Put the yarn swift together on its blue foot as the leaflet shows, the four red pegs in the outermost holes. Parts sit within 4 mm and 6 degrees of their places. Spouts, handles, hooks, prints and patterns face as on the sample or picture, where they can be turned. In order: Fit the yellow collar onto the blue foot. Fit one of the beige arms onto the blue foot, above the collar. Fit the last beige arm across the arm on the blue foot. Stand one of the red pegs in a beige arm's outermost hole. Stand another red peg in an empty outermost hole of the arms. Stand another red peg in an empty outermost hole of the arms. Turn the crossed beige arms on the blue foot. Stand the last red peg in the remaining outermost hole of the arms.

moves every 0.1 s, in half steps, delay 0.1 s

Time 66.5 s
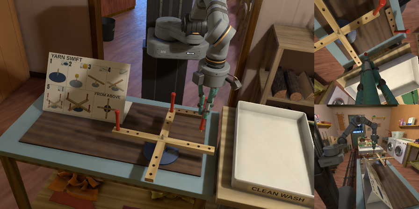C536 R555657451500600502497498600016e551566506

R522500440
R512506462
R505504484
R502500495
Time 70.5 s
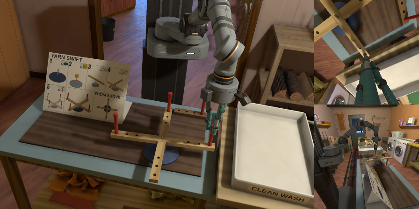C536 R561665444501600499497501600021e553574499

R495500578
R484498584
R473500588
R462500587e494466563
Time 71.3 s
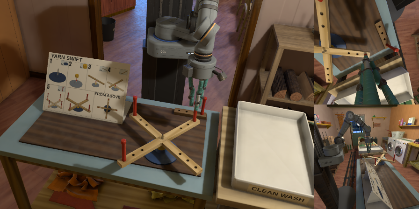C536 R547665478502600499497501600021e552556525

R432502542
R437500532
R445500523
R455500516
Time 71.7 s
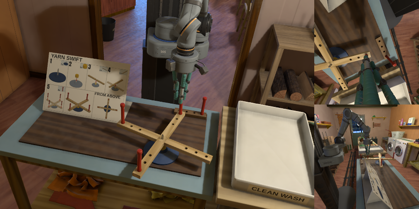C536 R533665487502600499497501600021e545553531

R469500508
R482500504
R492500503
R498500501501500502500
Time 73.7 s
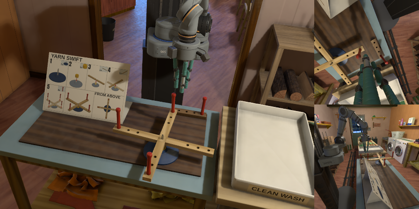C536 R537656493501600500497500600029e547548540

R584542535
R581544533
R576544531
R564540527502500499500
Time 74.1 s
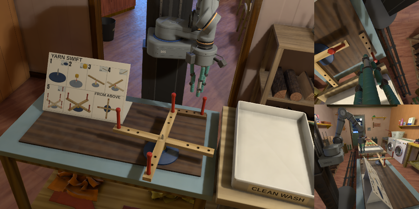C536 R555665501501600500497500600029e556549543

R544534519
R524534509500498500500
R508534504
R500532500
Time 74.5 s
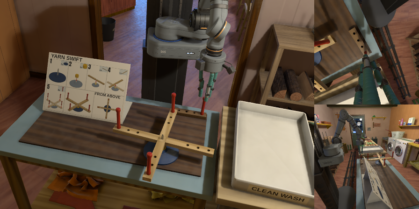C536 R563673504500600501496499600029e561552541

R499530498
R500518500
hold
R500500500
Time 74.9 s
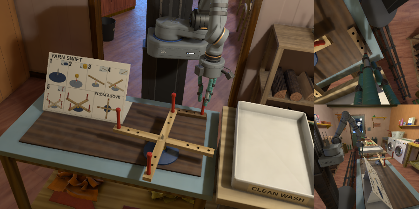C536 R563679504500600501496499600029e561555536

hold
R500500500500500500479
hold
hold
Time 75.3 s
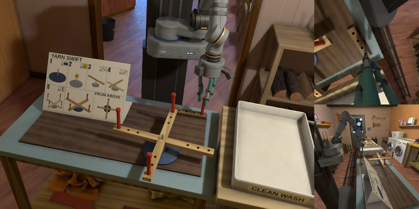C536 R563679504500600500496500600025e561555536

hold
hold
hold
R500498500
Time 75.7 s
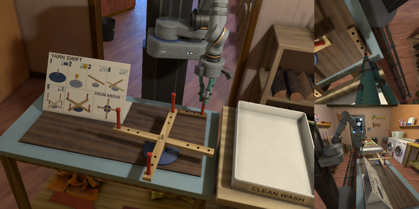C536 R563678504500600501496499600016e561555536

R500484500
R499470498
R499468490
R498470475
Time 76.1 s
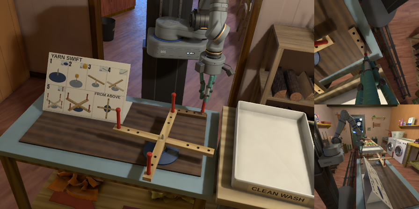C536 R563674504500600500496500600016e561553539

R497470448
R496470425
R492472408
R492474401
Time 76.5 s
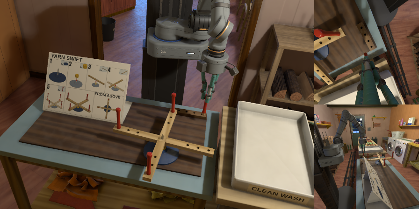C536 R562667491500600501496499600016e560553536

R493476399
R495478398
R495478398
R492476397
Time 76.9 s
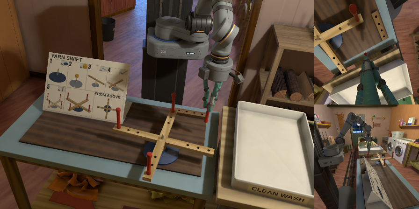C536 R561662469500600502496498600016e557558521

R492476397
R492478397
R494484403
R494488415
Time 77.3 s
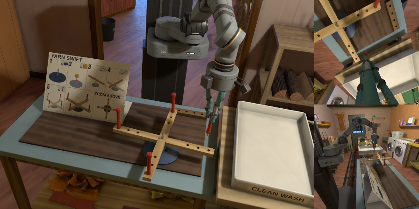C536 R559657447500600502496498600016e553567505

R497496436
R498502458
R500502481
hold
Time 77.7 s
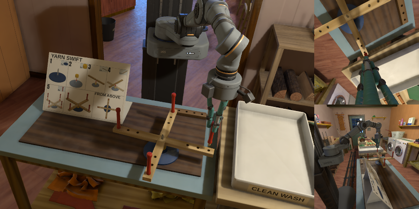C536 R559657435500600501496499600016e550578493

R500500500
hold
R500502500
R501514497
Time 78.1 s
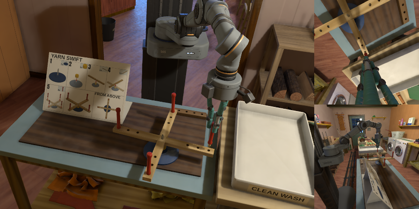C536 R559657434500600501496500600016e550578492

R501526497
R501524497
R502518499
R506520498499502503500
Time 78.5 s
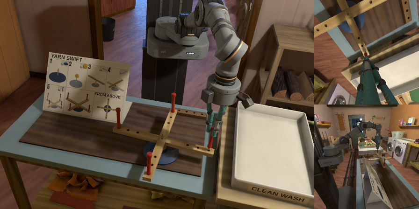C536 R559661434500600501496499600016e550580492

R509524497499502504500
R511526496502500506500
R511526496502498506500
R508526497502500506500
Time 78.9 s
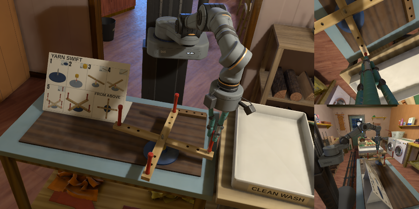C536 R561666434496600501496498600016e553583490

R504526499
R502526499
R499524498500500500500
hold
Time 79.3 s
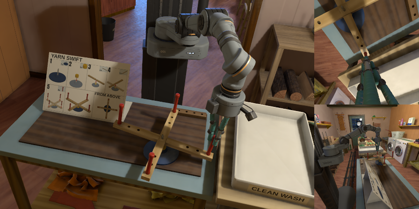C536 R561671433494600502497498600015e555587489

R500510500
hold
hold
R498498501501500497500
R496488501501500496500
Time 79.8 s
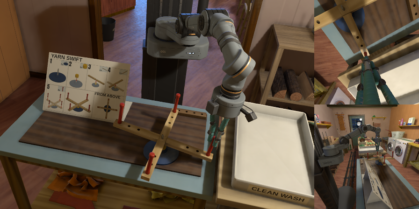C536 R562671433494600501497498600015e555587489

R492480503500500494500e491488510
R489478504498500494500
R489478504498500494500
R489482504499500496513
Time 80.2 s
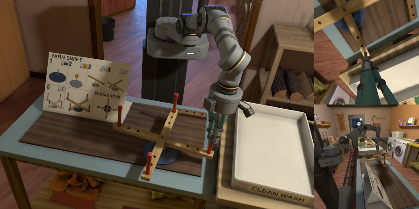C536 R561668434498600501496499600015e553584491

R490490501499500498500
hold
hold
R502498499
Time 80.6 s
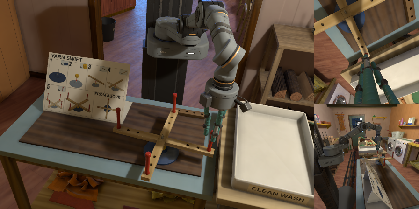C536 R559665434501600500496500600029e551581492

R500488500
R501474502500500500518
R501456502
R500446500
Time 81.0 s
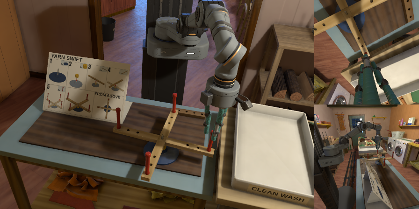C536 R559662434500600500496500600030e551580492

R500442500
R500446500
R501458502
R501470502
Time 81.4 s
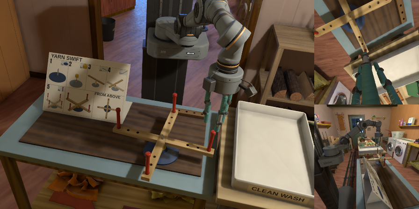C536 R559650434500600499496501600047e550577493

R500484500
hold
hold
R489502510500500500487
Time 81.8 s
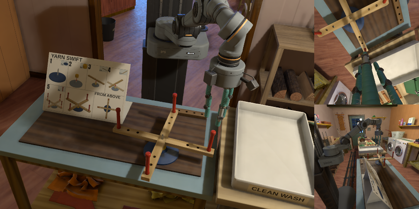C536 R559646434500600500496500600047e549577492

R473500526
R456498545
R442498560
R438500572
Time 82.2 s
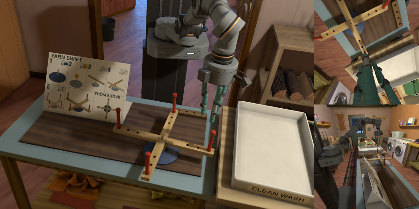C536 R553646439501600500496500600034e547570499

R436500579503500501500
R442500583
R448500588
R456500593
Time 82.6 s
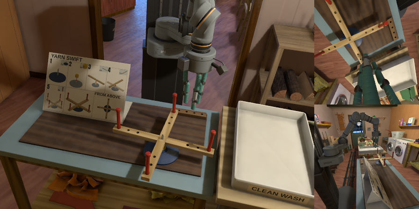C536 R540646456501600499496501600034e543558514

R465502596
R476510595
R482520589
R487536568
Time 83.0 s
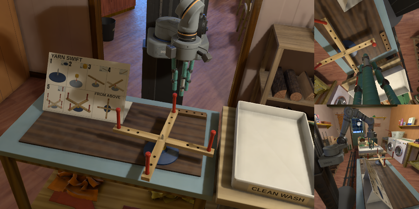C536 R532647476501600499496501600034e542550531

R491550548
R496558525
R499560509
R501552502
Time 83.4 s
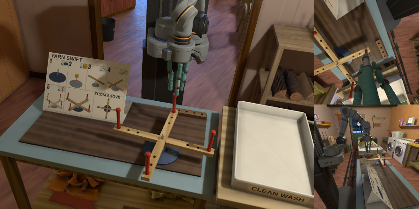C536 R530657488501600500496500600034e542549534

R498536501501500502500
R498518501
R500506500
hold
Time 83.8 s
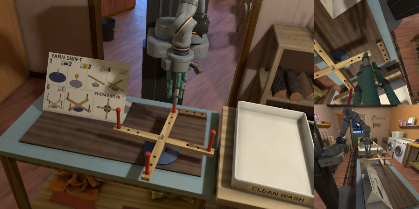C536 R529665488500600501496499600034e542551530

hold
R503500501500500500474
R505500502
R503500503
R501502502
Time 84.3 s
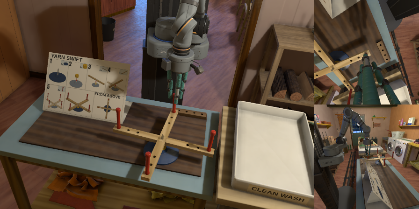C536 R530665488500600501496499600030e542551530

R501508504494500502500
R502514506490500501500
R503520509486500503500
R503524509487500505500
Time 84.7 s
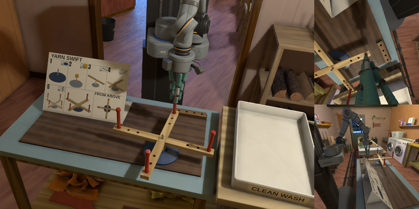C536 R530667489499600496496503600018e543551531

R503522508489500504500
R501520504492500503500
R501514502
R500510500
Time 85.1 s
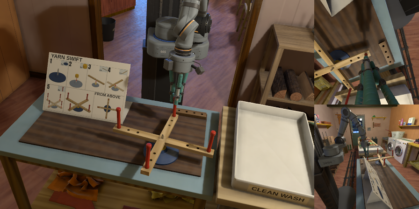C536 R531671491496599487496513599017e544551534

hold
hold
R499498498504500499500
R499488498508500497500
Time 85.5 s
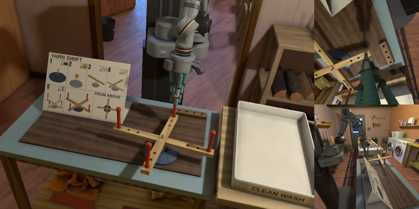C536 R531671491496599487496513599017e544551534

R498484494511500496500
R497480491516500497500
R496480489515500495500
R499484490511500496512
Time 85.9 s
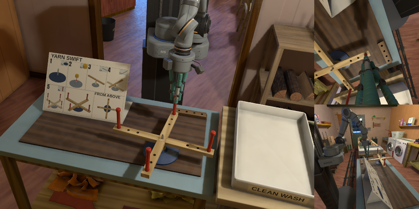C536 R530668490498600495496505600016e543551532

R500490494
R499496498502500499500
hold
R500498500
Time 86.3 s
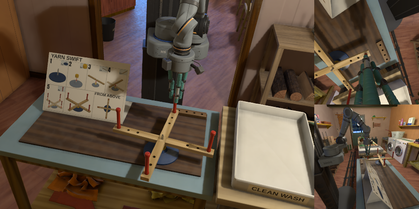C536 R530665488500600501496499600028e542551530

R500484500
R500466500500500500518
R500442500
R499424503
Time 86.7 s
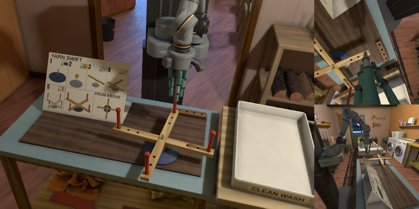C536 R530661488500600501496499600029e542550532

R501416502
R501420502
R500438500
R499460498
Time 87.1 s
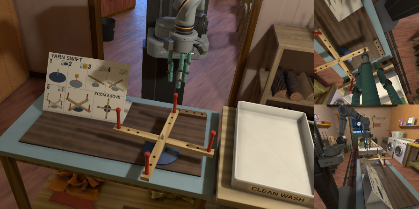C536 R530644489500600500497500600047e544546541

R499482498
R500496500
hold
hold
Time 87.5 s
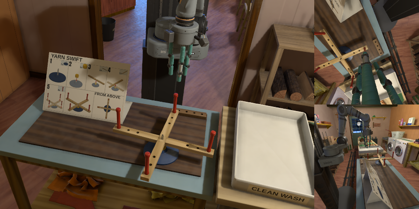C536 R530639488500600501497499600047e544546542

R500500500
hold
hold
hold
